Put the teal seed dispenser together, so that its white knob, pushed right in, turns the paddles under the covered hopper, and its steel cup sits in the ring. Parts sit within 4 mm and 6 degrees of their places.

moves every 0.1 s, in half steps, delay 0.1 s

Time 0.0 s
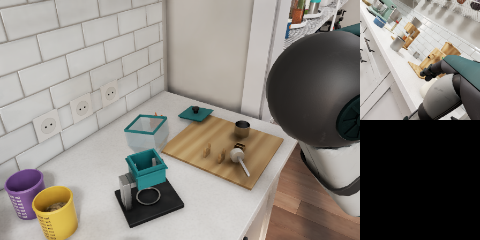C532 R545627309455588488413453486096t515488623i521606624m504606625e532531310

hold
B500500497
B500500488
B500500476
R500500502 B500500464
B500500454
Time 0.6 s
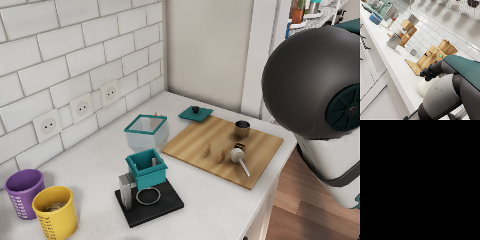C532 R545627313454588490412453490096t515488623i521606624m504606625e531531314

B500500445
B500500437
B500500430
B500500426
R501500502 B500500424
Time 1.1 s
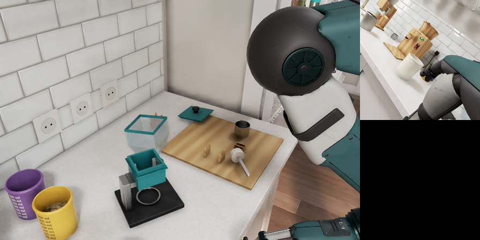C532 R545627332453588501412453511096t515488623i521606624m504606625e532531335

B500500423
B500500424
R500500500500500500500 B500500427
B500500431
B500500438
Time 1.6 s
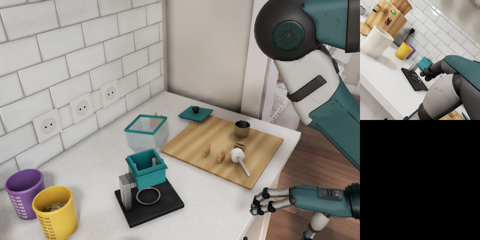C532 R552627355455588514419453535096t515488623i521606624m504606625e540531362

B500500446
B500500455
B500500466
B500500477
B500500489
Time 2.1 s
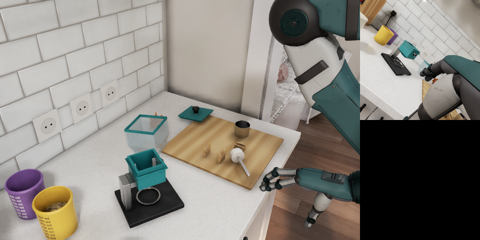C532 R559627368459588522426453549096t515488623i521606624m504606625e549531378

R499500498 B506500497
B520500501
B535500501
B546500500
B550500500
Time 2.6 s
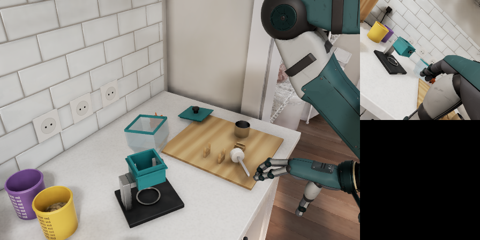C532 R555627378459588522427453549096t515488623i521606624m504606625e547531386

B547500500
B536500500
R503498497 B521500500
hold
hold
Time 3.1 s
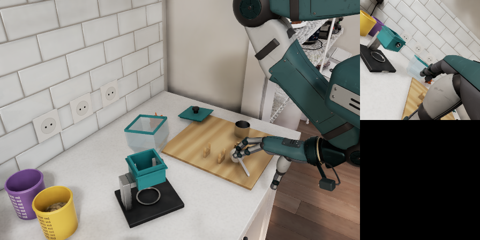C532 R548628397459589522427454550096t515488623i521606624m504606625e539531406

hold
hold
hold
R498500518495510505500t500501500i500499500m500499500
R497498536491520512500i500499500m500499500
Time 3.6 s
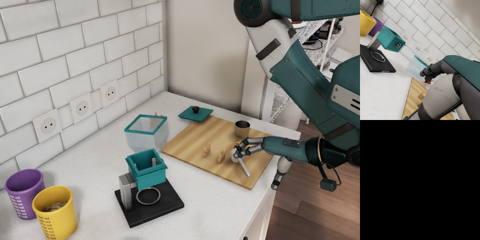C532 R548627396459588522427453551096t515488623i521606624m504606625e539531406

R495498563485532521500t500508502i500495501m500497500
R496500583481540528500t500503501i500497501m500496500
R501500599477546536500t500502501m500496500
R507498607478548540500t500502500i500497500m500495500
R516498613479548542500t500508501i500495501m500499500
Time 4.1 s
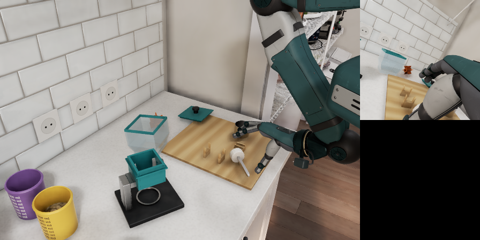C532 R547627417445580524463451579094t515492624i521601625m504602625e549529420

R526502615481546545500t500504500i500496500m500496500
R536504616482546549500t500504500i500497500
R547508612486544550500t500512501i500491501m500493500
R558512607488542551500t500501500i500499500m500499500
R569520599490540551500t500510500i500494500m500496500
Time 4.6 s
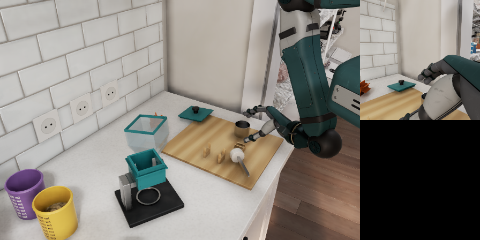C532 R554627448427555539520462590075t515504625i521592626m504595625e568531435

R567536582492534550500t500498499i500500499m500497500
R552548564495526544500t500499499i500498499m500495500
R525546543498514533500t500502500i500498500
R502538525499504520500t500513500i500492501m500495500
R497522512498502510500t500499500i500501500m500499500
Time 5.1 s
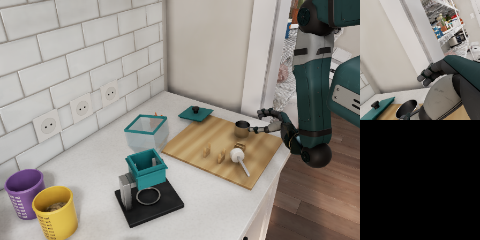C532 R565636466420527554551482584069t515506625i521589626m504591625e584544438

Ri500503499
R502500500500500500500i500504499m500502500
hold
R498502501
R490512506500498500500
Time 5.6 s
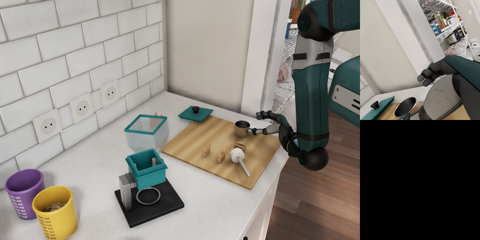C532 R564638467420525554552484584071t515504625i521590625m504590625e584547437

R481522512500496500500
R473530516500496500500
R471532518500496500500
R476528515498496501500
R483520510
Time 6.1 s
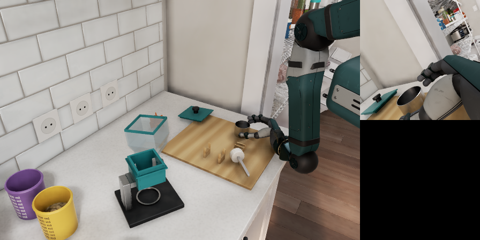C532 R558645471418524551548484586071t515504625i521590625m504590625e582552435

R492508506500498500500
R498502501
hold
Rt500503500i500494500m500495500
hold
Rt500503500i500494500m500495500
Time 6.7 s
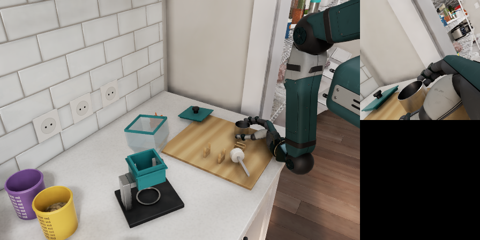C532 R556647472417524550548485587068t515505625i521587625m504588625e582554434

Rt500503500i500494500m500495500
Rt500503500i500495500m500495500
Rt500503500i500495500m500495500
Rt500503500i500495500m500495500
Rt500503500i500495500m500495500
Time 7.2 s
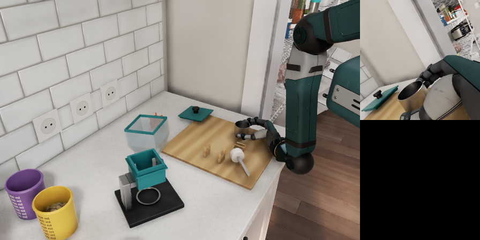C532 R556647472417524550548485587056t515509625i521579625m504581625e582554434

Rt500504500i500495500m500495500
Rt500499500i500501500m500495500
Ri500501500m500495500
Rm500495500
Rt500501500m500499500
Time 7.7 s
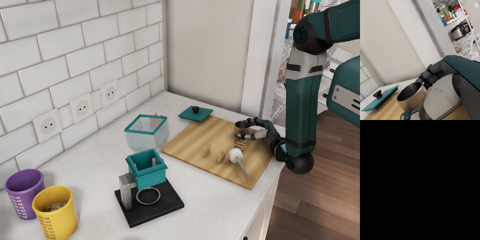C532 R556647472417524550548485587051t515509625i521577625m504573625e582554434

Rt500506500i500497500
R500496500t500511499i500494499m500499499
R500484500t500512499i500493499m500497499
R500472500t501510499m500496499
R500468500t501511499i500492499m500494499
